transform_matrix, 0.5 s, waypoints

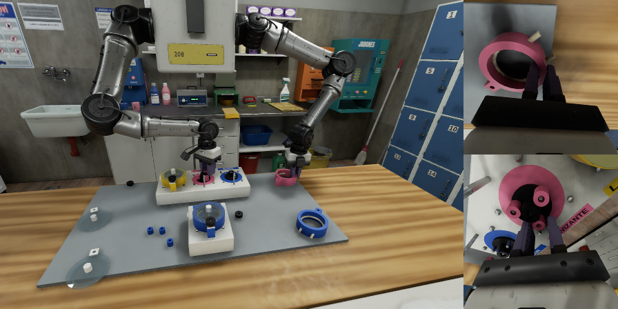R 247 18 86, 0 0 -100, -71 -71 0, 25. L 260 390 47, 0 0 -100, 16 99 0, 12. Base. Camera 1000 -37 504, -89 18 -42, 19 98 2
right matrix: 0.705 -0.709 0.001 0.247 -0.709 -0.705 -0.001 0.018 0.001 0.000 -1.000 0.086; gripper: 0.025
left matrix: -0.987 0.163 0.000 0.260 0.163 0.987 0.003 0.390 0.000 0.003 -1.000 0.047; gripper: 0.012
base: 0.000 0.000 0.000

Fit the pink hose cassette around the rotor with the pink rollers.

right matrix: 0.643 -0.766 0.001 0.255 -0.766 -0.643 -0.001 0.001 0.001 -0.001 -1.000 0.123; gripper: 0.024
left matrix: -0.995 0.103 0.000 0.259 0.103 0.995 0.002 0.366 0.000 0.002 -1.000 0.089; gripper: 0.000
